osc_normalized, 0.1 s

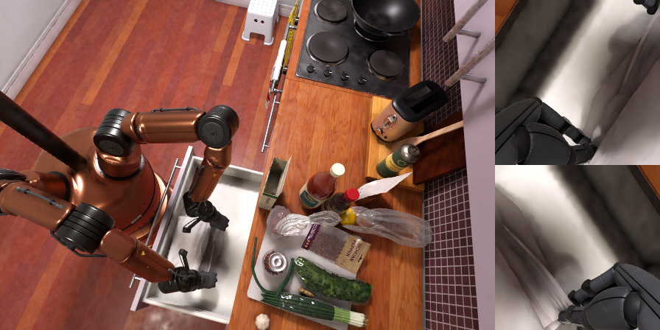R 508 183 740, -9 -10 -99, 58 80 -13, 0, tips 13 34 106, 18 45 106, 3 41 107, -10 38 102. L 370 306 742, -11 -8 -99, -80 -58 13, 0, tips 15 -32 105, 14 -44 106, 5 -38 53, -9 -36 47. Camera 549 261 1833, -29 24 -93, 52 85 6

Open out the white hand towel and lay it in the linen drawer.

[0.000, 0.000, 0.000, 0.000, 0.000, 0.000, 1.00, -0.002, -0.032, 0.010, 0.006, 0.022, 0.007, -0.003, 0.020, 0.005, -0.003, 0.022, 0.003, -0.002, -0.001, -0.002, 0.000, 0.000, 0.000, 1.00, 0.000, 0.021, 0.010, -0.002, -0.023, 0.008, 0.000, 0.000, 0.000, 0.000, 0.000, 0.000]
